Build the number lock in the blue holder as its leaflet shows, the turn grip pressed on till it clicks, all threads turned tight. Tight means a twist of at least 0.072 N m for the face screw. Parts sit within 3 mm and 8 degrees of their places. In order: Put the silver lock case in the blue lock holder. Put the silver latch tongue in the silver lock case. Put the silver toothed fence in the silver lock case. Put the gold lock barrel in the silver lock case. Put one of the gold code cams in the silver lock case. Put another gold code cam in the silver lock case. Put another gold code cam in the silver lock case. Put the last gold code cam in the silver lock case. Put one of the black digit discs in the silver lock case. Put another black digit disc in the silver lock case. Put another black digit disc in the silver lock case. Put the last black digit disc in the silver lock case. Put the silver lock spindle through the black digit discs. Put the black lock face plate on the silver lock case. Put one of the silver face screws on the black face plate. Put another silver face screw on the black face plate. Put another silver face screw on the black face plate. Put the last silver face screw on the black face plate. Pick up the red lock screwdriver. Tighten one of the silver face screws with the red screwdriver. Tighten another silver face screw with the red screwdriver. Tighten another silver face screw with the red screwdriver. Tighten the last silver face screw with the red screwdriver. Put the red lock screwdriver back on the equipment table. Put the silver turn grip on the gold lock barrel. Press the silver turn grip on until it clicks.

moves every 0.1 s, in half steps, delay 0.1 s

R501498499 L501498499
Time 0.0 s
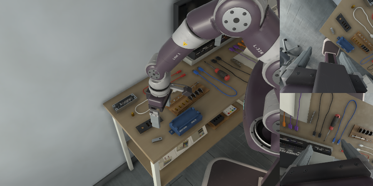C547 R585687508500600501460501408094e601573473 L503673375501600500540500591094e545563356

E502510
E506535
E511564
E515584
E514583
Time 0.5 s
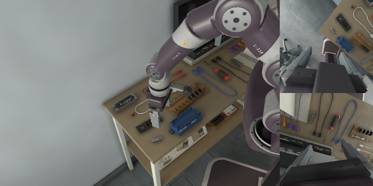C547 R585687508500600501460500408094e601573473 L503673375501600500540500592094e545563356

E510559
hold
hold
hold
hold
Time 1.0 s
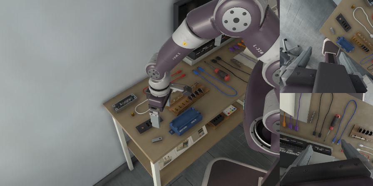C547 R585687508500600501460500408094e601573473 L503673375501600500540500592094e545563356

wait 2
R497500487
R489504472
R476510452
R465514433
R453520408
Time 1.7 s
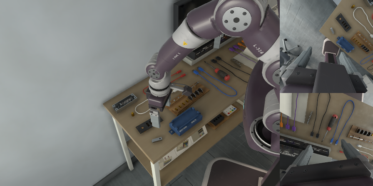C547 R582689503500600501460501408094e599572471 L503672375501600500540500592094e545563356

R445524392
R441526384
R441526384
R442526386498500501500
R446524393
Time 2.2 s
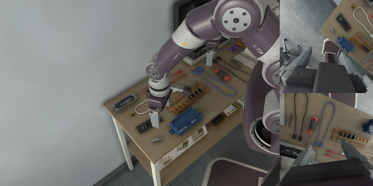C547 R568696476500600501460501408094e586573459 L503673375501600500540500592094e545563356

R455520412
R466514434
R480508459
R491504478
R498502491
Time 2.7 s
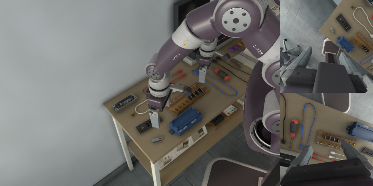C547 R557701455500600501460501408094e575577447 L503673374501600500540500591094e545563356

hold
hold
R502498499500500500500
hold
hold
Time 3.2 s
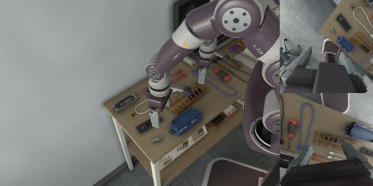C547 R557701454500600500460500409094e574577447 L503673374501600500540500592094e545563356

hold
hold
hold
R504496499
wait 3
B500501497
B501502486
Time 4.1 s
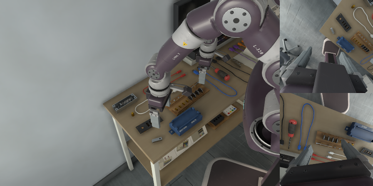C547 R557701454500600500460500408094e575577447 L503673374501600500540500592094e545563356

B503505472
B505508458
B506510446
L500500497 B507511436
B508512430
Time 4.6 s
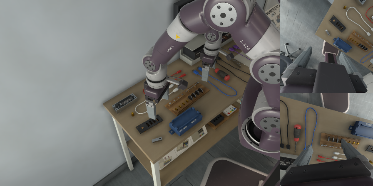C547 R564701459500600500449500414094e580577449 L501673386501600500551500586094e540563363

B508512426
B508512426
B508512431
B507511438
B506509448
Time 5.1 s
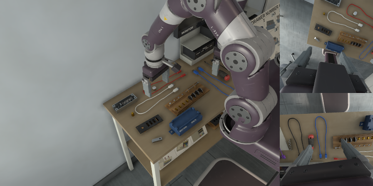C547 R581701466500600500428500430094e594577452 L501673412501600499572500570094e533563379

B504507459
B503505474
B501502489
hold
hold
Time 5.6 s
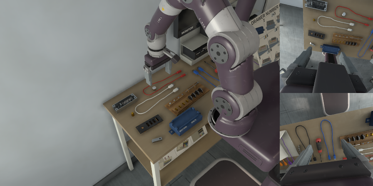C547 R589701467500600500420500440094e600577452 L503673424501600499580500560094e531563388

hold
R500500500
hold
hold
hold
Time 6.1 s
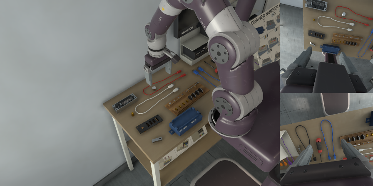C547 R589701467500600500420500440094e600577452 L503673424501600499580500560094e531563388

L496506501500494500468
L485514505500484500500
L468530514500470500500
L452544521502458501500
L438560527502444501500
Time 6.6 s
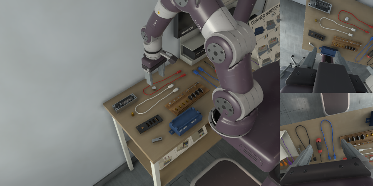C547 R589701467500600500420500440094e600577452 L498677426501600499570500572062e527566390

L427570532502432501500
L422576534501428503500
L422574534501428503500
L428568530501434503500
L438558525501442503500
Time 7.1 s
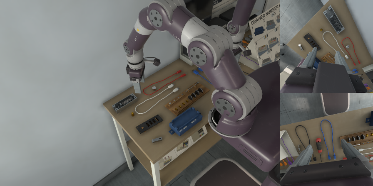C547 R589701467500600500420500440094e600577452 L478697435502600499515501599062e511585401

L453544519503452503500
L467530516503458503500
L472526513501452503500
L473524512501448503500
L478522509501454503500
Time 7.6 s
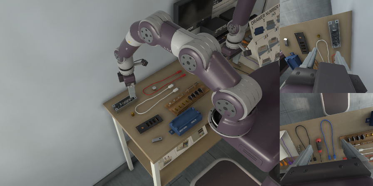C547 R589701467500600500420500440094e600577452 L467708440501600499469501595062e503600405

L480522510501464503500
L470532513501476503500
L462544516502486501500
L468544514502490501500
L478536509501492503500
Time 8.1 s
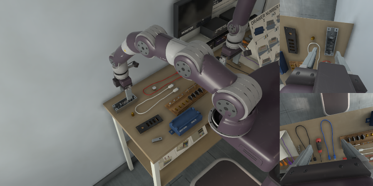C547 R589701467500600500420500440094e600577452 L459717443501600500446501584062e499613407

L488522504501494503500
L497510501
hold
L503498499500500500500
hold
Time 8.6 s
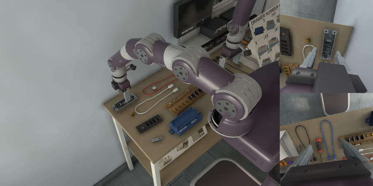C547 R589701467500600500420500440094e600577452 L457721444500600500443500582062e498621408

hold
hold
hold
L503496497
hold
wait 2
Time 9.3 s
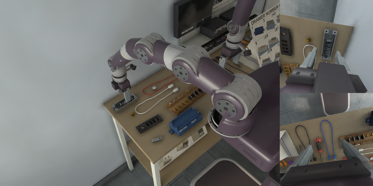C547 R589701467500600500420500440094e600577452 L457721444500600500443500582062e498620408

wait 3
L500506500500498500500
L499518502
L497536503500496500500
L494550504502496501500
L497552501
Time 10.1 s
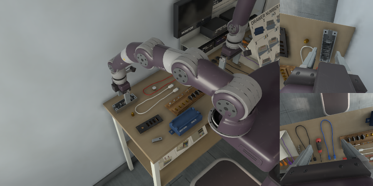C547 R589701467500600500420500440094e600577452 L456727445501600500441501581062e497625408

L500540500501498503500
L501524498
L501510498
L503502499500500500500
hold
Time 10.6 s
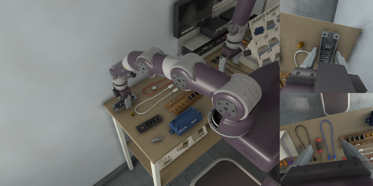C547 R589701467500600500420500440094e600577452 L456735445500600500440500580062e497635408

hold
L501498498500500500460
L501498498500500500460
L501498498500500500460
L503498499500500500490
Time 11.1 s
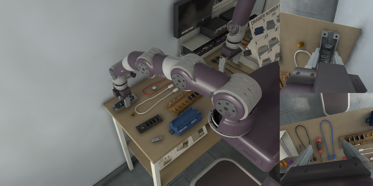C547 R589701467500600500420500440094e600577452 L456735445500600500440500580046e497636408

L503498499500500500490
L503498499500500500490
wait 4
L501486498
L503470497
L503444499
L508426496
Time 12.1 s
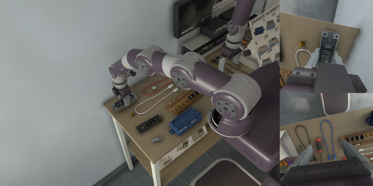C547 R589701467500600500420500440094e600577452 L456732445500600500440500580046e497633408

L522422491
L546434484
L575452473
L602466464
L619482457
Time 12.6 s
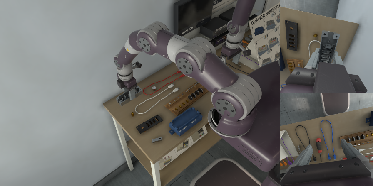C547 R589701467500600500420500440094e600577452 L467716441499600500440499580046e501610408

L628492456
L628496454
L628498454
L628500454
L627500453501498498500
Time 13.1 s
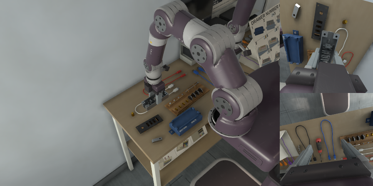C547 R589701467500600500420500440094e600577452 L500715430499600500440499580046e515594408

L615504458
L595510465
Re501500498 L564518476499500497500e527510526
Re501502496 L537520485e508516530
L517516493
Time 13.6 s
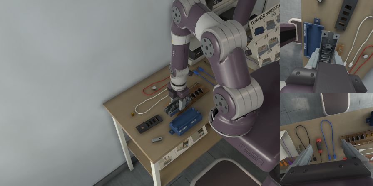C547 R589701467500600500420500440094e600577452 L524718421500600500439500579046e528591411

L506508496
hold
hold
hold
hold
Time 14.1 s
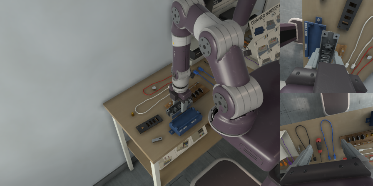C547 R589701467500600500420500440094e601577452 L525720421500600500439500579046e528593414

hold
hold
hold
L500498500
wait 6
L507498487
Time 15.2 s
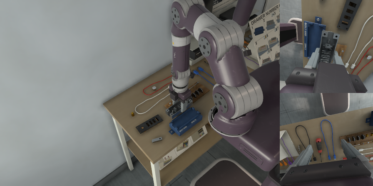C547 R589701467500600500420500440094e601577452 L525720421500600500439500579046e528593414

L514500477
L521500465
L526502456
L525508460
L519512469
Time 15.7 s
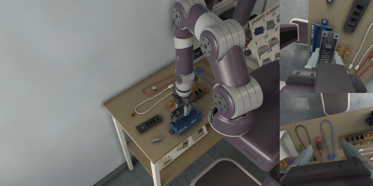C547 R589701467500600500420500440094e601577452 L529721415500600500439500579046e530593414

L511510481
L505506491
hold
L501498498500502500500
hold
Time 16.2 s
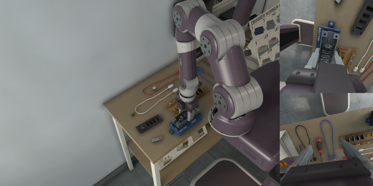C547 R589701467500600500420500440094e601577452 L531724411500600500439500579046e530596415

hold
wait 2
L502496501
L502500501
L501504498
L501506498
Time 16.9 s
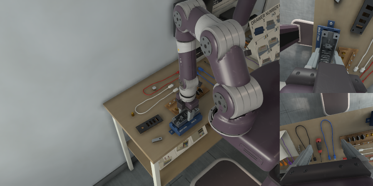C547 R589701467500600500420500440094e601577452 L531724411500600500440500580046e530597415

L501506498
L501506498
L503508499
L503506499
L503504499
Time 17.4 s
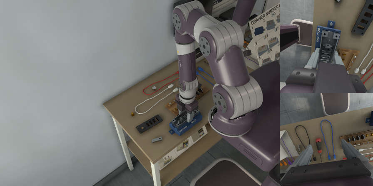C547 R589701467500600500420500440094e601577452 L531727411499600500440500580046e530599415

hold
L501496498500500500500
L501496498501500498500
hold
hold
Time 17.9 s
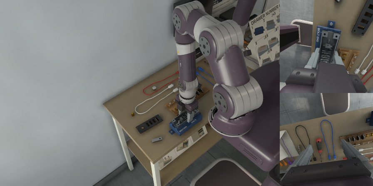C547 R589701467500600500420500440094e601577452 L531727411500600499440500580046e530599416

hold
hold
L503498499
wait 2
L502498501503500499500
L503498499
